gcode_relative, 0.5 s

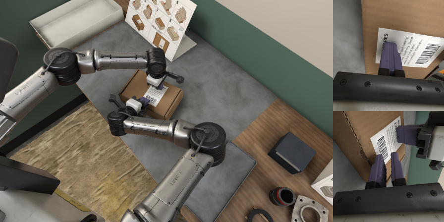R 507 -3 112, 86 -2 -50, 50 -1 86, 12. L 620 -7 88, 0 0 -100, -100 2 0, 0. Base. Camera 193 -299 878, 38 23 -90, 48 -88 -2

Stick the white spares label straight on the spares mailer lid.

T1 G91 G1 X-41.1 Y-58.1 Z35.2
T2 G91 G1 X-36.6 Y0.8 Z-0.6 A0.0 B0.0 C0.0 S0.4
